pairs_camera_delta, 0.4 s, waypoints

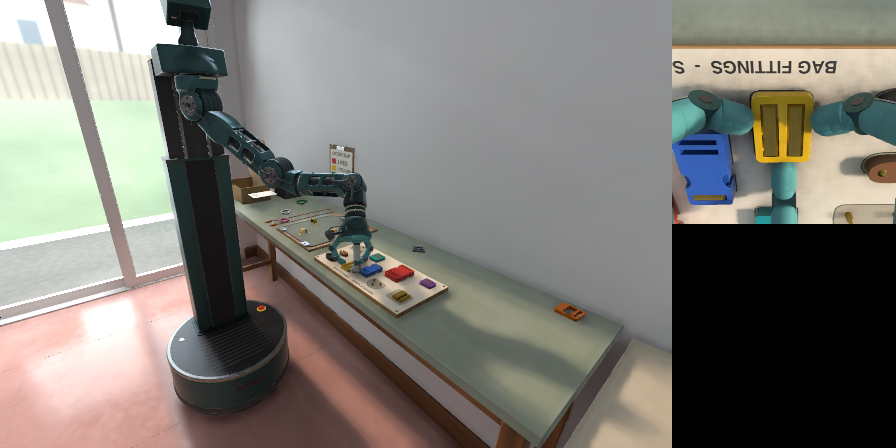R 47 129 913, -6 94 33, -11 -34 94, 41, tips 0 -31 137, 24 14 137, -23 14 137. Base. Camera 463, 0 -93 -36

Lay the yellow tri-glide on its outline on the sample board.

position x=+0 y=-3 z=-1 rotation rx=+0.4 ry=+0.4 rz=-0.5 grip=+11 thumb thumb_x=+0 thumb_y=-5 thumb_z=+3 index index_x=+6 index_y=+4 index_z=+2 middle middle_x=-7 middle_y=+3 middle_z=+3 | base forward=-1 left=+0 turn_left=+0.0
